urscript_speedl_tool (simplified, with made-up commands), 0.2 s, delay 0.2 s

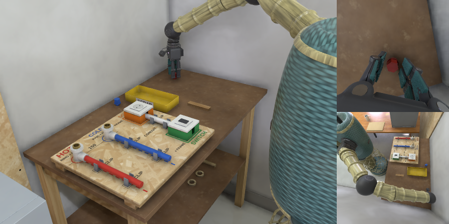R 10 703 1634, 1 100 0, -27 0 96, 45. Base. Camera 739, -2 50 87, 100 3 0

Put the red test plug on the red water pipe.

speedl(in_tool([-0.001, 0.002, -0.001, 0.00, 0.00, 0.02]), a=5)
rq_move(245)
set_base([0.000, 0.000, 0.00])
